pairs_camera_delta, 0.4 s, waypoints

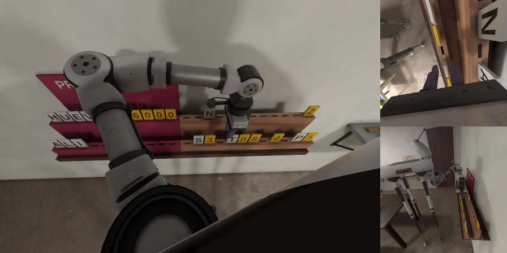R 150 21 550, 0 62 78, -2 -78 62, 26. Base. Head -23 52. Camera 1428, 0 -61 -79

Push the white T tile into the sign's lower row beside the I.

position x=+21 y=+22 z=+31 rotation rx=+0.1 ry=+0.2 rz=-0.2 | base forward=+0 left=+0 turn_left=+0.0 | head pan=+0.1 tilt=+0.0
